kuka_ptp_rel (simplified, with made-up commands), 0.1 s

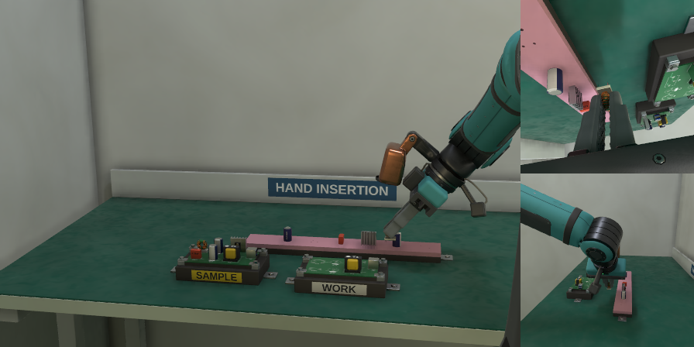R joints -21 -16 130 45 68 -101, 398 282 70, -16 64 -76, -97 -24 0, 7. Camera -851 -83 491, 87 44 -24, 44 -90 -2

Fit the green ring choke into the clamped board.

PTP_REL {A1 -3.32, A2 -1.09, A3 0.75, A4 0.12, A5 -1.94, A6 2.67}
GRIP(0.0)
